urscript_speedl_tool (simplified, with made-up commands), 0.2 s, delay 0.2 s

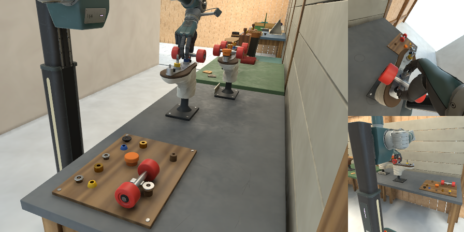R 67 194 1095, -1 100 -2, -37 -2 -93, 55, tips 16 11 124, 24 81 125, 7 81 125, -10 43 56, -22 42 51. Base. Camera 1199, 2 40 92, 100 -5 0

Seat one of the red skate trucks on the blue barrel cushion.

speedl(in_tool([0.000, 0.002, 0.002, 0.00, 0.00, 0.00]), a=5)
rq_move(146)
set_thumb([-0.002, -0.066, 0.010])
set_index([0.004, 0.032, 0.007])
set_middle([-0.001, 0.026, 0.008])
set_ring([0.000, 0.000, 0.000])
set_little([0.000, 0.000, 0.000])
set_base([0.000, 0.000, 0.00])
